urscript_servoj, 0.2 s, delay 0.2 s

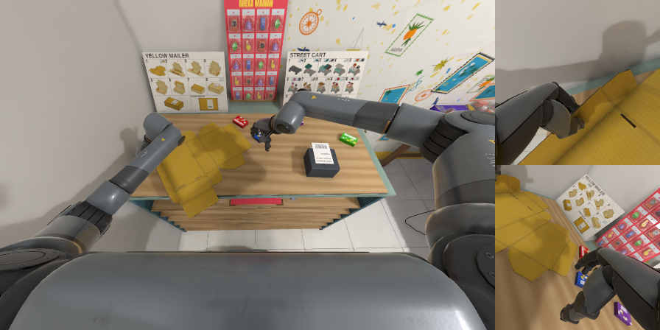R joints 66 55 -77 93 -119 42 -147, 577 -56 138, 0 -1 -100, 87 50 0, 78, tips 17 -1 123, 28 94 125, 6 94 125, -17 95 121. L joints 22 40 -29 84 21 -112 137, 522 411 60, 4 -3 -100, 43 -90 5, 0, tips 16 -41 123, 24 -55 125, 6 -53 124, -13 -51 121. Torso joints 776. Base. Head 0 58. Camera 119 0 676, 53 0 -85, 0 -100 0
servoj([1.1464, 0.9536, -1.3412, 1.6192, -2.0703, 0.7335, -2.5717]) # right
rq_move(47) # right
set_thumb([0.017, -0.001, 0.123]) # right
set_index([0.028, 0.094, 0.125]) # right
set_middle([0.006, 0.094, 0.125]) # right
set_ring([-0.017, 0.095, 0.121]) # right
servoj([0.3788, 0.6924, -0.5137, 1.4742, 0.3748, -1.9507, 2.3887]) # left
rq_move(255) # left
set_thumb([0.016, -0.041, 0.123]) # left
set_index([0.024, -0.055, 0.125]) # left
set_middle([0.006, -0.053, 0.124]) # left
set_ring([-0.013, -0.051, 0.121]) # left
set_torso([0.776])
set_base([0.000, 0.000, 0.0000])
set_head([0.0013, 1.0125])

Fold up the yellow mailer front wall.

servoj([1.1476, 0.9550, -1.3404, 1.6191, -2.0671, 0.7339, -2.5741]) # right
set_index([0.027, 0.094, 0.125]) # right
set_middle([0.006, 0.095, 0.125]) # right
servoj([0.3908, 0.8336, -0.6574, 1.6282, 0.6600, -2.0164, 2.7436]) # left
set_thumb([0.022, -0.073, 0.106]) # left
set_index([0.022, -0.036, 0.115]) # left
set_middle([0.006, -0.043, 0.119]) # left
set_ring([-0.013, -0.045, 0.118]) # left
set_torso([0.775])
set_base([0.000, 0.000, -0.0002])
